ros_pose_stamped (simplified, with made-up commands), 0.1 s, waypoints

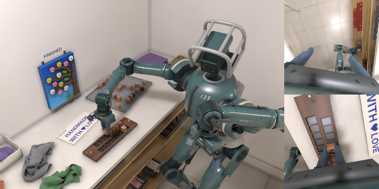R 509 -258 872, 0 0 -100, 42 -91 0, 21. L 369 348 1164, 0 0 -100, 0 -100 0, 110. Base. Camera 866 832 1927, -38 -71 -59, -88 48 -1
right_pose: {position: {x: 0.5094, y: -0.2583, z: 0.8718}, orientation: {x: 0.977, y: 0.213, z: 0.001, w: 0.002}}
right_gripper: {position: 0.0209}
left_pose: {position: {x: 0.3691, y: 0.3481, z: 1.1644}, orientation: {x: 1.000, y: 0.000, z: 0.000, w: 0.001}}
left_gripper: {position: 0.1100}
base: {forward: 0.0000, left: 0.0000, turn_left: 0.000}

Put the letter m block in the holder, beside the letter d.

right_pose: {position: {x: 0.5101, y: -0.2580, z: 0.8640}, orientation: {x: 0.978, y: 0.211, z: 0.000, w: -0.001}}
right_gripper: {position: 0.0129}
left_pose: {position: {x: 0.3692, y: 0.3479, z: 1.1654}, orientation: {x: 1.000, y: 0.000, z: 0.000, w: 0.000}}
base: {forward: -0.0002, left: 0.0000, turn_left: 0.000}
